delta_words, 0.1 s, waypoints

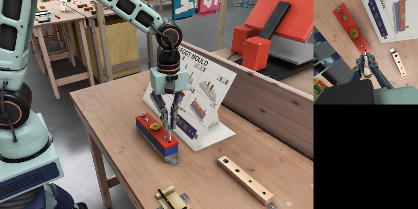R 22 472 645, 0 100 -1, 96 0 26, 12. Base. Camera 1506, -2 53 85, 100 4 0

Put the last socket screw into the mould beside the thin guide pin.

R left 1 down 6 tipaway 0 close 12 B500499500
